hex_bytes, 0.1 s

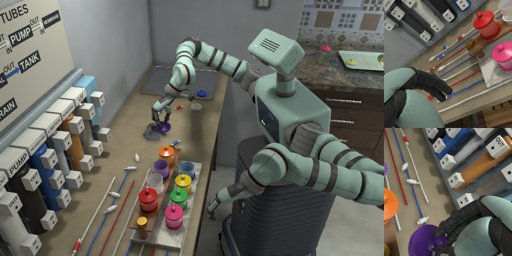R -113 670 957, 0 100 0, -93 1 -38, 4, tips 11 28 104, 21 45 105, 5 44 104. L 93 665 530, 0 100 0, 98 0 20, 64, tips 13 -1 105, 20 -77 105, 5 -78 105. Base. Camera 1727, 0 59 81, 100 0 0

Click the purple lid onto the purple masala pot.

9128707CC8138097C4FFF8008008008008008008008008007FC801801800800800337800800800800800800800800800800800800
